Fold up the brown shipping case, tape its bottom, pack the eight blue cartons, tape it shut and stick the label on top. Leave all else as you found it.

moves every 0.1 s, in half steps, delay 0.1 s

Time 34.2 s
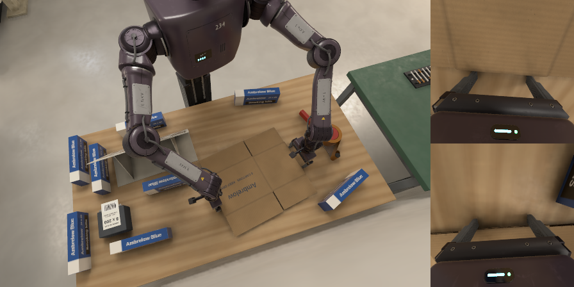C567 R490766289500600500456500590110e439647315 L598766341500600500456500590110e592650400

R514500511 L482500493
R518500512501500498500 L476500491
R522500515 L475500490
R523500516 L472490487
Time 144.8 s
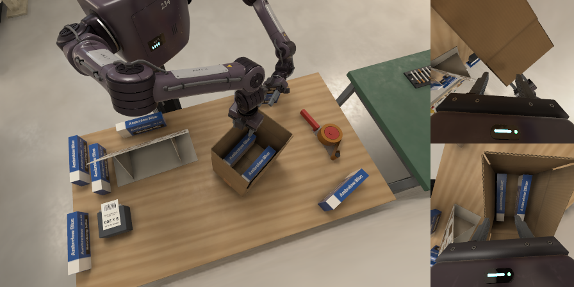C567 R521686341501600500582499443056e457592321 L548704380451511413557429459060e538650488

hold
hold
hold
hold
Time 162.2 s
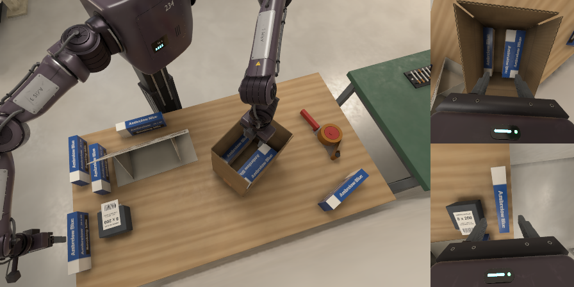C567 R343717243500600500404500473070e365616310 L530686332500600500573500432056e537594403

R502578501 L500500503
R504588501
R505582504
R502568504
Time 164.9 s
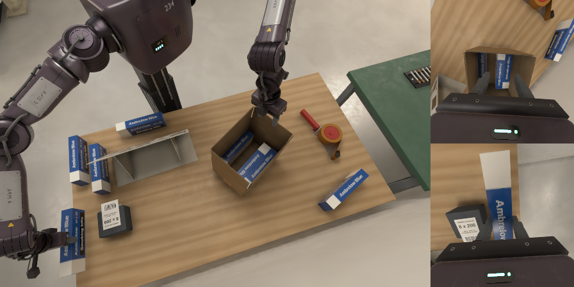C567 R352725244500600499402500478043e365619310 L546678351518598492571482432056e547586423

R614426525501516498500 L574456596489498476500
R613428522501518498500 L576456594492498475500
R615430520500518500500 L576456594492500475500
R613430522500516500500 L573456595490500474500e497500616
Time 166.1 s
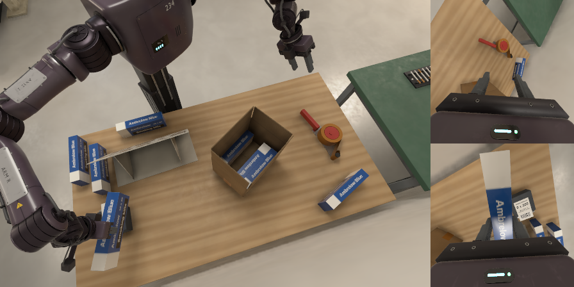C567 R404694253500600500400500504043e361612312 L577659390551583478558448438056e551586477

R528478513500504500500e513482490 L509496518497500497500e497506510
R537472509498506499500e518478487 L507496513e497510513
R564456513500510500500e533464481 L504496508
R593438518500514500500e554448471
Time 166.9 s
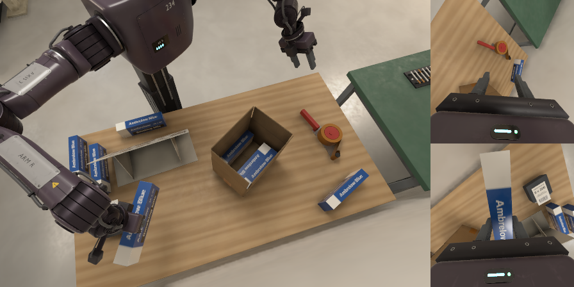C567 R436675260500600500402500521043e376597305 L579658392552582477558446439056e550587480

R609456559498516499500e574462488
R607468571500518497500e573462492
R604480581501518498500e577462497
R600488586500516500500e580462503
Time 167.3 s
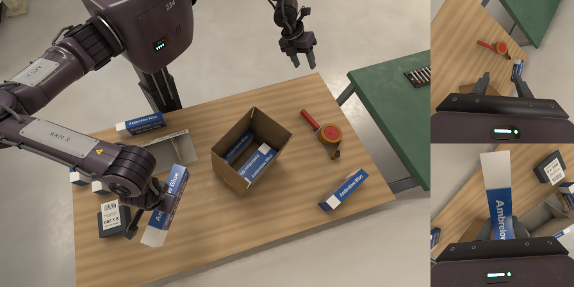C567 R460667273500600499406501534043e391588303 L579658392552582477558446439056e550587480

R597496591500516500500e582472504
R595496592501518498500e583480505
R594496594501518498500e589484510
R594498594501516498500e596478521
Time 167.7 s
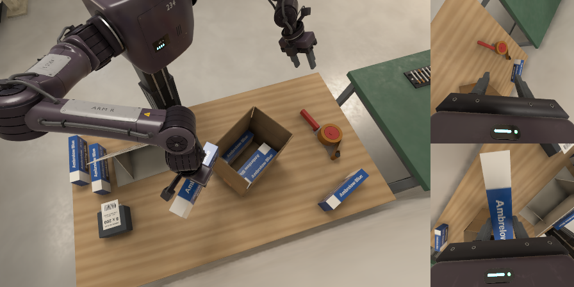C567 R482666292500600499411500546043e408581303 L579658392552582477558446439056e550587480

R595498592500516500500e600484526
R595496592500516500500e603496529
R594498591500516497500e600502535
R594498591500516497500e598492551
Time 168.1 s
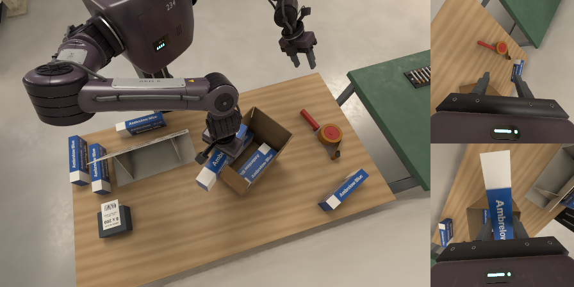C567 R504666313499600499418500557043e429578309 L579658392552582477558446439056e550587480

R589496587501516498500e598494561
R584496581501516498500e590504560
R564498564500512500500
R543496545498508499500
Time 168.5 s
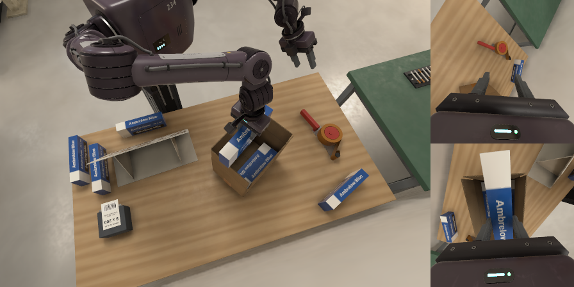C567 R524666331500600500425500567043e449577320 L580658393552582477558446439056e550587480

R519498521
hold
R493496497501500498500
hold
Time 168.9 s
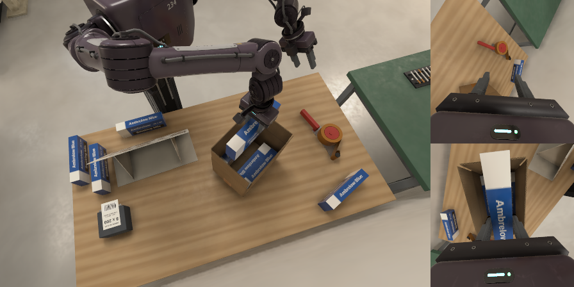C567 R528666336500600499427501568043e455578325 L579658393552582477558446439056e550587480

hold
hold
R497498500
R495498496
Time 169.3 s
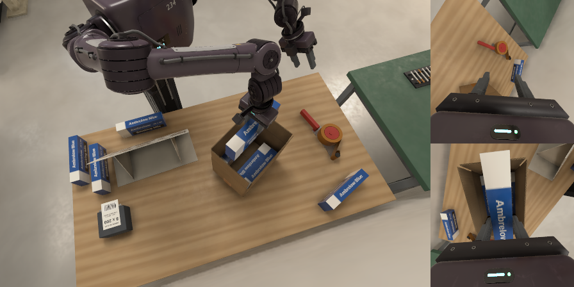C567 R528666335500600500427501568043e455578325 L579658393552582477558446439056e550587480

hold
hold
hold
hold
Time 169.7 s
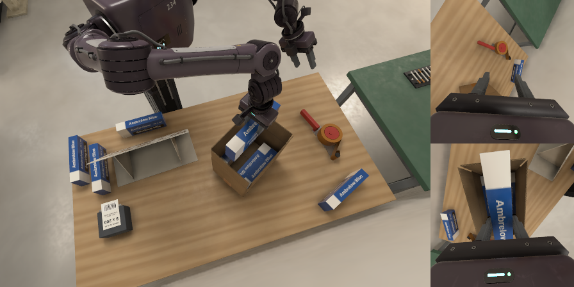C567 R528666335500600500427501568043e455578325 L579658392552582477558446439056e550587480

R493528502
R492560504
R490584502502500501500
R494596501
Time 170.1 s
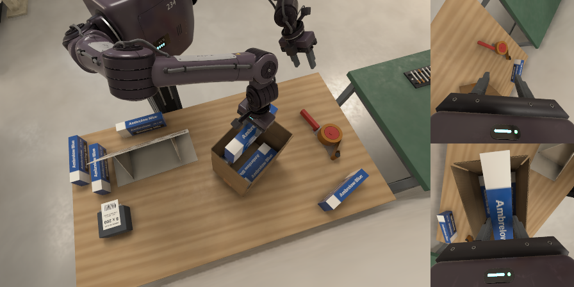C567 R527675335500600500427500568043e456582323 L579658393552582477558446439056e550587480

R494604501
R494604501e524560502
R493604502e525558507
R495600503e522564508
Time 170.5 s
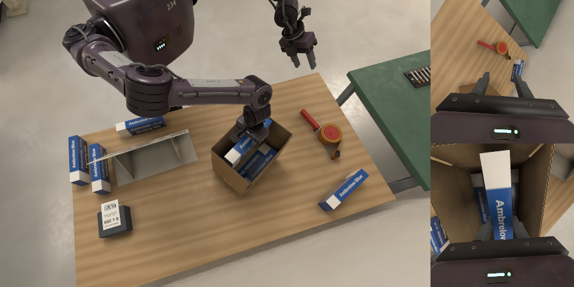C567 R527699335499600500427499568043e460595322 L580658392552582477558446439056e550587480

R496590502e521560512
R496576502
R496560499
R496552499
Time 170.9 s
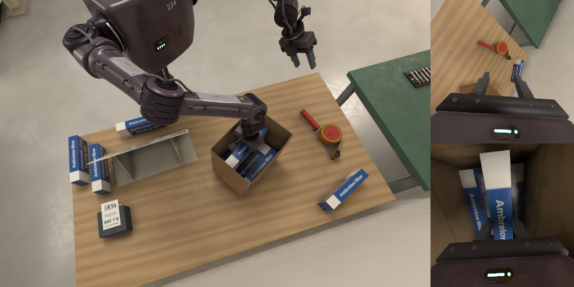C567 R527718336500600500427500568043e464607324 L580658393552582477558446439056e550587480

R496548502
R496550502e506550512
R496554499
R496558499
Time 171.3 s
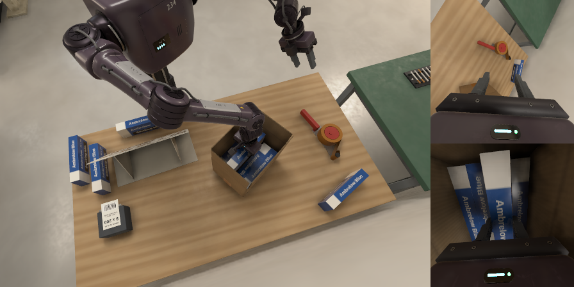C567 R527730336500600500427500568043e465616325 L579658393552582477558446439056e550587480

R497552500e505556519
R497544500498500499513
R496526502
hold
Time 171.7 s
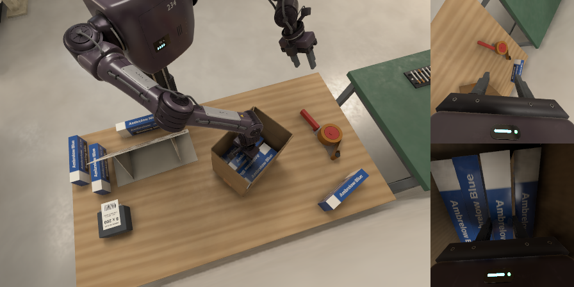C567 R527742336500600500427500568043e466627329 L580658393552582477558446439056e550587480

hold
hold
hold
hold
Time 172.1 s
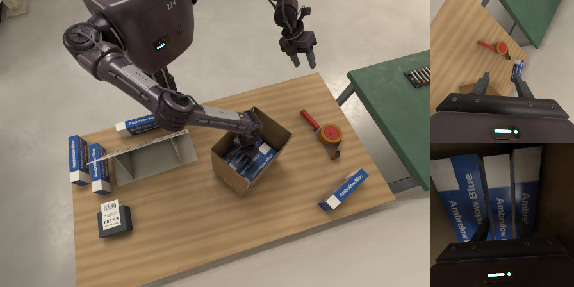C567 R527742336500600500427500568056e466628329 L579658393552582477558446439056e550587480

hold
R496468499
R496432499
R496396499
R494378501
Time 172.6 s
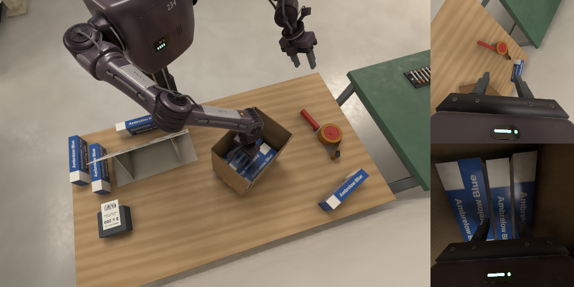C567 R527735336500600500427500568056e465623326 L580658393552582477558446439056e550587480

R497366500e486420476
R496366499502500501500e484420485
R489368494502498501500e480420489
R481374482502496501527
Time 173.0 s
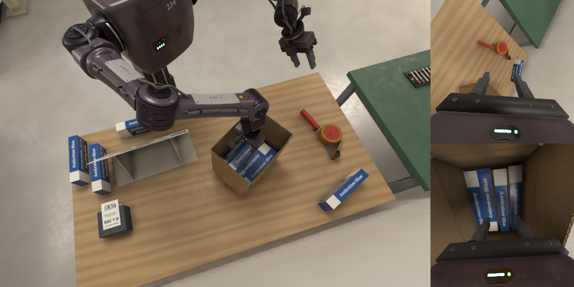C567 R527707335501600500427501568056e460606320 L579658393552582477558446439056e550587480

R455404454501488498500
R428438424501478498500
R412468406501474498500
R408484400501474498500
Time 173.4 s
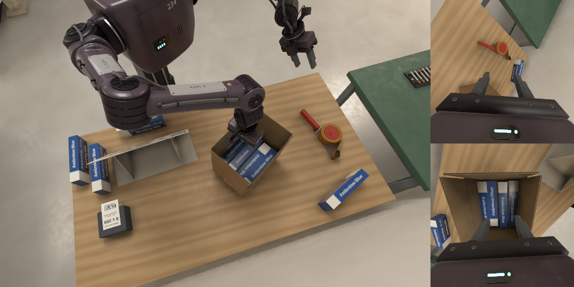C567 R518686326501600500421501561056e447592312 L580658393552582477558446439056e550587480

R408490400501472498500e411484464
R411488403501472498500e413484474
R412488406501472498500e415490481
R410490404501472498500e419494486
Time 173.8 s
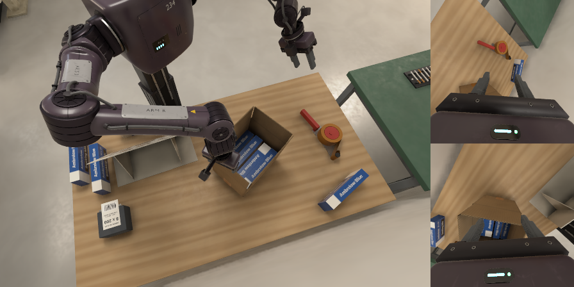C567 R499683304503600502410502543083e426589303 L579658392552582477558446439056e550587480

R410490402500472497500e428496491
R408490403500474497500e435502494
R404494405500472497500e435518494
R399500411500472497500
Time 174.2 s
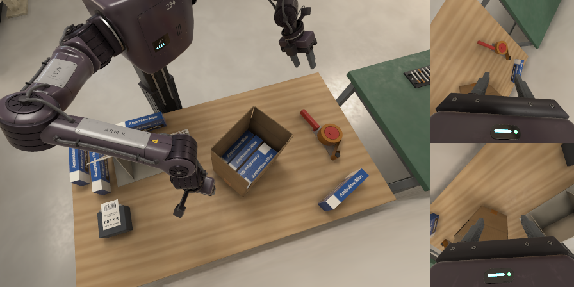C567 R479681282505600503403504524083e407588301 L579658393552582477558446439056e550587480

R394510425500472497500
R389518437500470497500e438530501
R384528450500470497500
R379538462498470496500e430542510
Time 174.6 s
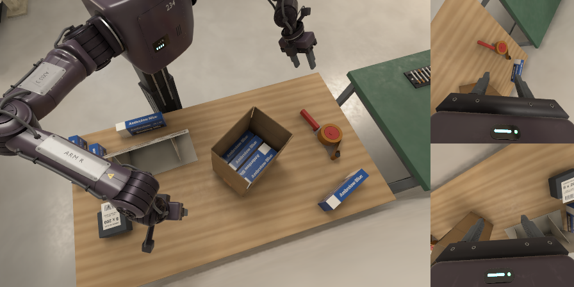C567 R457683265507600505400507502083e391594301 L579658392552582477558446439056e550587480

R380542470498472496500e428546516
R378546476500472497500e437548518
R380546477498472496500e444540522
R380548477498472496500e452532521
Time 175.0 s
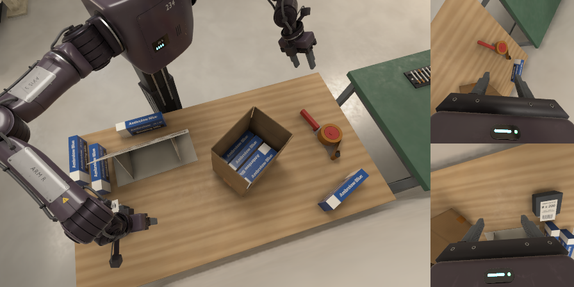C567 R430693257509599507403510480083e375604305 L579658392552582477558446439056e550587480

R381546479498472496500e463530517
R380546477498472496500e476524514
R380546477498472496500e489518507
R381546479500474497500e504514498
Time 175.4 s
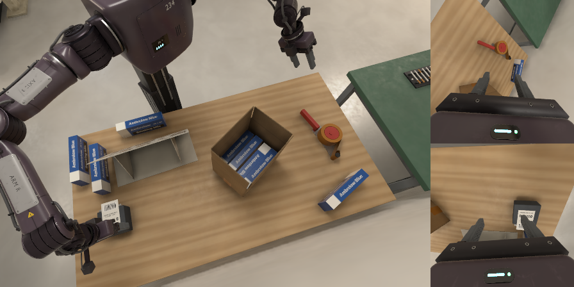C567 R403704251511599508409513460083e365610309 L579658392552582477558446439056e550587480

R384544478498474496500e516514490
R391540479497474497500e525518484
R413532487498480499500e532518482
R442520492498486499500e527518486
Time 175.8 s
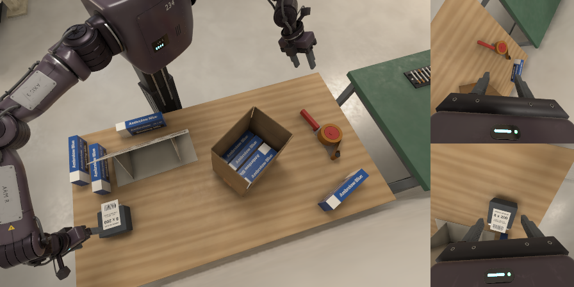C567 R377714246512599510419515443083e367614308 L579658392552582477558446439056e550587480

R471508497
hold
hold
hold
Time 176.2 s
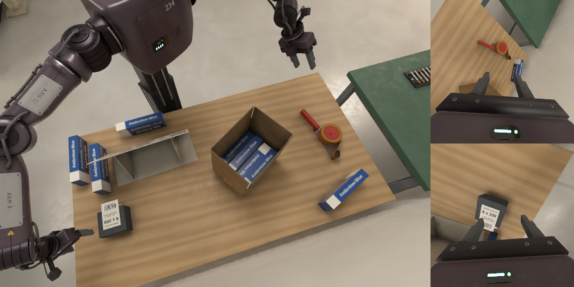C567 R369717245512599510423516438083e370616307 L579658392552582477558446439056e550587480

hold
hold
hold
R502498504
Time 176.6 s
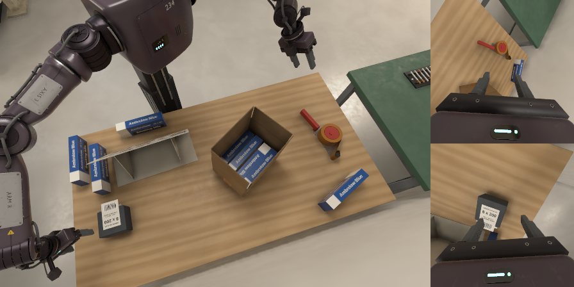C567 R369717245512599510423516438083e370616307 L579658392552582477558446439056e550587480

hold
hold
hold
B499503497
B498512488
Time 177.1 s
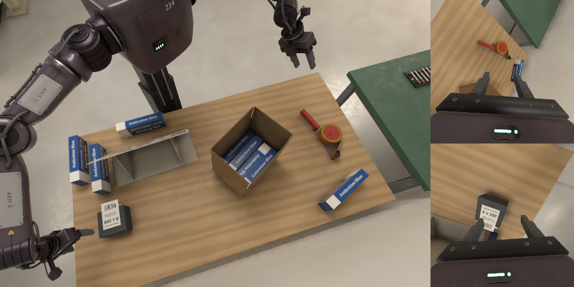C567 R370717245512599510423516438083e370616307 L579658392552582477558446439056e550587480

B496525475
B494537463
B493547454
B492555447
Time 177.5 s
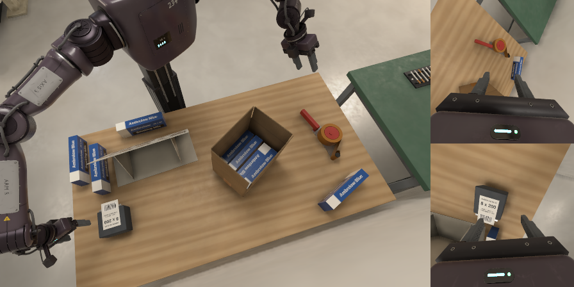C567 R362718257513599510419516443083e367616320 L581658389551582474553446435056e559588481

B492559443
B492559441
R500502500 B493557443
B494552449
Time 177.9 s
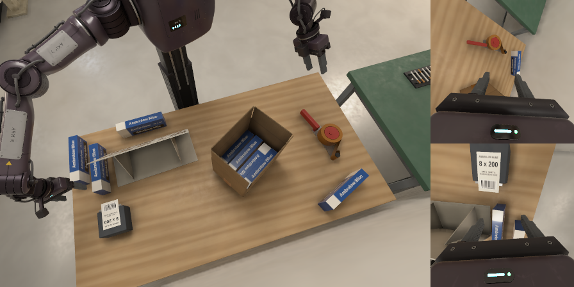C567 R351717293514599506411515458083e366616352 L590658386545582465542446427056e582587478

B494543457
B495532467
B497521478
B499509491
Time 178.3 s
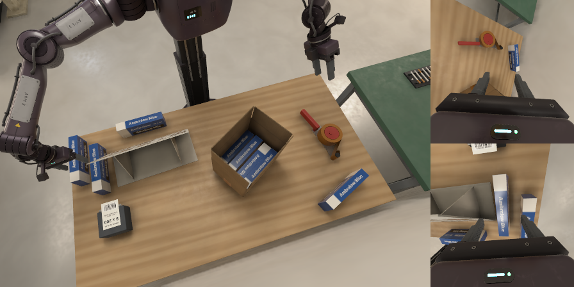C567 R346717321514599505406515471083e368616378 L595659381540582459531446422056e600587473

hold
hold
hold
hold
